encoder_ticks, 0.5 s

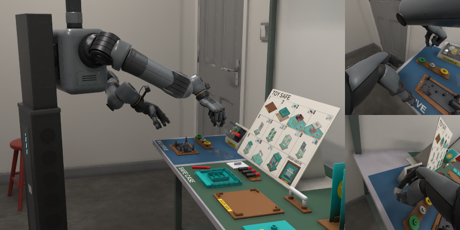R joints 53 35 -66 82 31 -99 136, 650 -183 72, 17 5 -98, 22 -98 -1, 4, tips 17 32 123, 25 62 124, 6 45 63, -14 43 56. L joints 50 21 -96 119 0 -103 162, 387 -111 90, 32 -48 -81, -77 -63 7, 96, tips 17 13 122, 29 -106 123, 6 -107 125, -18 -107 121. Torso joints 636. Base. Camera -514 -1567 508, 54 82 -21, 84 -55 0
2648,2445,1294,2985,2396,922,3597,4,17,32,123,25,62,124,6,45,63,-14,43,56,2611,2286,955,3397,2050,879,3888,96,17,13,122,29,-106,123,6,-107,125,-18,-107,121,636,0,0,2048

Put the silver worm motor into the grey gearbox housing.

2613,2601,1283,3203,2372,1019,3451,0,19,41,121,24,54,122,6,45,63,-13,43,57,2611,2285,954,3397,2050,879,3888,96,17,13,122,29,-106,124,6,-107,125,-18,-107,121,636,0,0,2048
